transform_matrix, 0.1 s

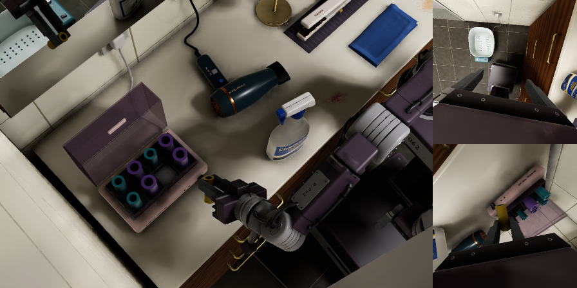R 603 -316 124, 12 -78 -62, 92 -14 36, 25. L 383 46 214, 0 0 -100, 0 -100 0, 110. Camera 803 -13 1232, -22 -31 -92, -82 58 0
right matrix: 0.365 0.923 0.118 0.603 0.615 -0.144 -0.775 -0.316 -0.699 0.356 -0.620 0.124; gripper: 0.025
left matrix: 1.000 0.001 -0.002 0.383 0.001 -1.000 0.002 0.046 -0.002 -0.002 -1.000 0.214; gripper: 0.110

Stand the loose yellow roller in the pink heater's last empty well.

right matrix: 0.284 0.942 0.176 0.613 0.541 -0.006 -0.841 -0.326 -0.791 0.334 -0.512 0.128; gripper: 0.022
left matrix: 1.000 0.001 -0.001 0.383 0.001 -1.000 0.001 0.046 -0.001 -0.001 -1.000 0.214
